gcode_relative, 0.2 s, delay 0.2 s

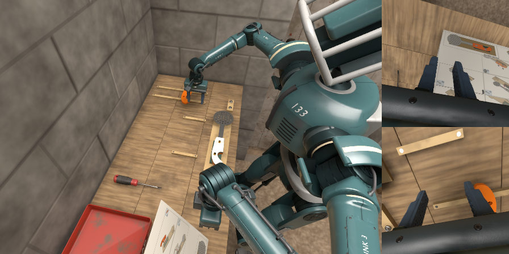R 395 -400 72, 0 2 -100, 98 -20 -1, 60. L 350 270 241, 1 0 -100, 15 99 0, 26. Base. Camera 399 502 878, 1 -66 -75, -100 -3 1

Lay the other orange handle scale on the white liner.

T1 G91 G1 X15.8 Y-39.2 Z0.2 A-0.4 B-0.2 C-0.1 S60.3
